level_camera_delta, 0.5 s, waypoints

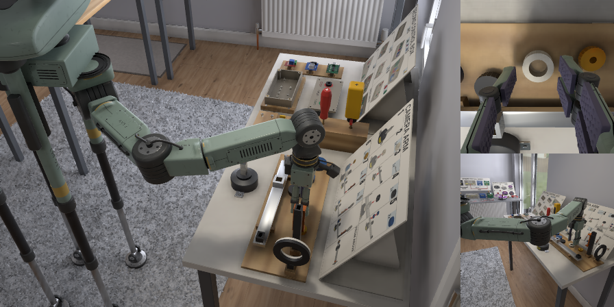R 142 922 853, 0 100 0, -31 0 -95, 49. Base. Camera 975, -3 66 75, 100 5 0

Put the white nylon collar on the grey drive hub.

R500524499500500500500 B500500500
